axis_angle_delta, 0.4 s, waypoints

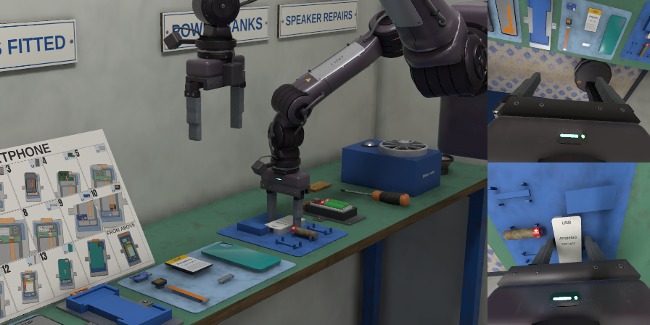R 540 -44 17, 0 0 -100, 99 -12 0, 62. L 425 381 327, 0 0 -100, 0 -100 0, 110. Base. Camera -376 1479 614, 54 -80 -25, -83 -56 1

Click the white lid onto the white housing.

right position: 0.0 -0.1 0.0; gripper: 3.8
left rotation: 0.20 0.97 0.11 0.1
base: 0.0 0.0 0.0
